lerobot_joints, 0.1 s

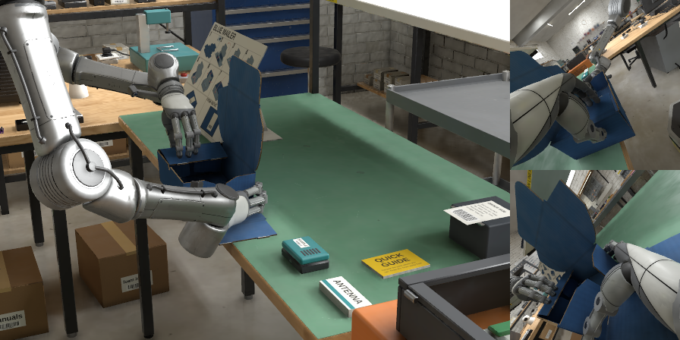R joints 4 27 -29 78 139 -35 -30, 482 -82 821, -3 100 -7, 100 2 -5, 104, tips 6 -39 114, 25 142 112, 6 143 112, -12 144 108. L joints 13 34 -33 83 -85 61 97, 457 110 856, -3 -32 -95, -4 95 -32, 56, tips 13 -14 134, 27 -84 136, 7 -88 136, -11 -86 131. Torso joints 881. Base. Camera -52 -1641 1477, 35 87 -35, 93 -38 -2
{"right_j1.pos": 3.7, "right_j2.pos": 27.5, "right_j3.pos": -29.5, "right_j4.pos": 78.0, "right_j5.pos": 139.3, "right_j6.pos": -35.4, "right_j7.pos": -29.7, "right_grip.pos": 100, "right_thumb_x.pos": 5.7, "right_thumb_y.pos": -39.5, "right_thumb_z.pos": 114.4, "right_index_x.pos": 24.9, "right_index_y.pos": 141.8, "right_index_z.pos": 111.9, "right_middle_x.pos": 6.2, "right_middle_y.pos": 143.0, "right_middle_z.pos": 112.1, "right_ring_x.pos": -11.9, "right_ring_y.pos": 144.0, "right_ring_z.pos": 108.1, "left_j1.pos": 13.1, "left_j2.pos": 34.5, "left_j3.pos": -32.9, "left_j4.pos": 82.6, "left_j5.pos": -85.1, "left_j6.pos": 61.2, "left_j7.pos": 96.5, "left_grip.pos": 54, "left_thumb_x.pos": 12.5, "left_thumb_y.pos": -13.9, "left_thumb_z.pos": 134.4, "left_index_x.pos": 27.3, "left_index_y.pos": -83.6, "left_index_z.pos": 135.6, "left_middle_x.pos": 6.5, "left_middle_y.pos": -87.9, "left_middle_z.pos": 135.8, "left_ring_x.pos": -11.2, "left_ring_y.pos": -86.5, "left_ring_z.pos": 131.3, "t1.pos": 881.2, "forward.pos": 0.0, "left.pos": 0.0, "turn_left.pos": 0.0}

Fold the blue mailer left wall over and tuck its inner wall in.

{"right_j1.pos": 3.2, "right_j2.pos": 26.3, "right_j3.pos": -28.5, "right_j4.pos": 77.1, "right_j5.pos": 139.9, "right_j6.pos": -36.0, "right_j7.pos": -30.3, "right_grip.pos": 100, "right_thumb_x.pos": 5.7, "right_thumb_y.pos": -37.5, "right_thumb_z.pos": 115.4, "right_index_x.pos": 24.8, "right_index_y.pos": 141.4, "right_index_z.pos": 112.0, "right_middle_x.pos": 6.2, "right_middle_y.pos": 142.9, "right_middle_z.pos": 112.0, "right_ring_x.pos": -13.0, "right_ring_y.pos": 143.5, "right_ring_z.pos": 108.8, "left_j1.pos": 14.2, "left_j2.pos": 35.5, "left_j3.pos": -34.7, "left_j4.pos": 84.1, "left_j5.pos": -89.8, "left_j6.pos": 59.4, "left_j7.pos": 101.4, "left_grip.pos": 52, "left_thumb_x.pos": 12.5, "left_thumb_y.pos": -15.9, "left_thumb_z.pos": 134.5, "left_index_x.pos": 25.3, "left_index_y.pos": -82.5, "left_index_z.pos": 135.1, "left_middle_x.pos": 6.5, "left_middle_y.pos": -86.7, "left_middle_z.pos": 136.4, "left_ring_x.pos": -11.2, "left_ring_y.pos": -84.5, "left_ring_z.pos": 131.3, "t1.pos": 880.9, "forward.pos": 0.0, "left.pos": 0.1, "turn_left.pos": 0.0}
